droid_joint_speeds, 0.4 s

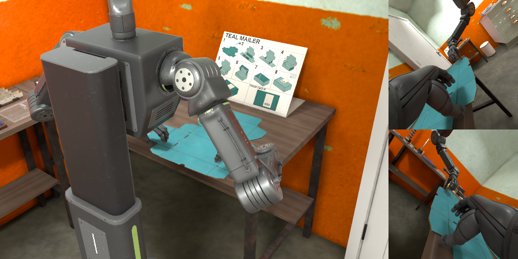R joints -16 42 -18 106 101 -53 -88, 307 -144 28, 8 45 -89, 15 88 45, 55, tips 12 6 105, 18 75 106, 4 73 105, -10 73 102, -23 72 93. L joints -17 43 -16 105 103 -54 -91, 306 157 26, 8 -45 -89, -15 88 -45, 54, tips 13 -7 104, 17 -73 105, 4 -73 105, -10 -73 102, -23 -72 92. Torso joints 766. Base. Camera -688 -763 879, 69 51 -51, 58 -81 -3

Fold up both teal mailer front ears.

[0.04, -0.03, -0.07, 0.04, -0.11, 0.05, 0.10, 0.35, -0.001, -0.009, -0.001, 0.001, -0.007, -0.001, 0.000, 0.003, 0.000, 0.000, 0.000, 0.000, 0.000, 0.000, 0.000, 0.04, -0.03, -0.07, 0.04, -0.09, 0.05, 0.10, 0.45, 0.000, 0.000, 0.000, 0.000, 0.000, 0.000, 0.000, 0.000, 0.000, 0.000, 0.000, 0.000, 0.000, 0.000, 0.000, -0.001, 0.000, 0.000, 0.000]
